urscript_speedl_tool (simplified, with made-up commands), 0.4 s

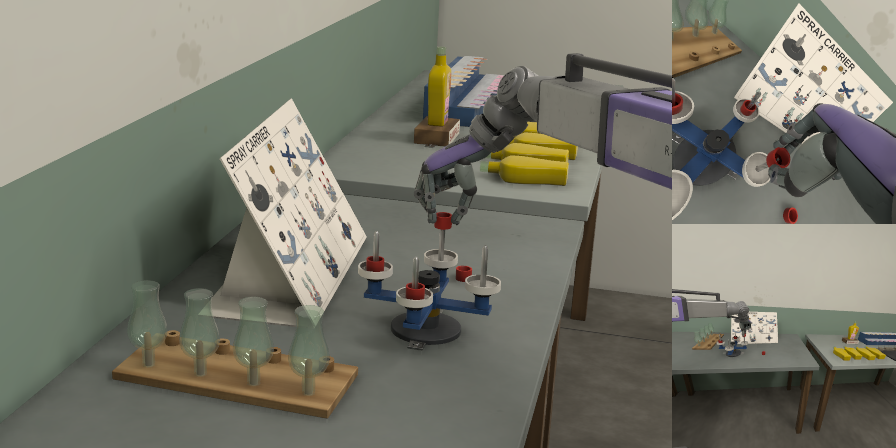R 181 556 1636, 0 100 0, -96 0 30, 20, tips 14 29 122, 24 63 123, 7 65 122, -7 29 64, -17 31 56. Base. Camera 720, 1 33 94, 100 -2 0

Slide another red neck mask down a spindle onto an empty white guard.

speedl(in_tool([0.000, 0.000, 0.100, 0.00, 0.00, 0.00]), a=5)
rq_move(240)
set_thumb([0.002, 0.000, 0.000])
set_index([0.000, 0.000, 0.000])
set_middle([0.000, 0.000, 0.000])
set_ring([0.000, 0.000, 0.000])
set_little([0.000, 0.000, 0.000])
set_base([0.000, 0.000, 0.000])
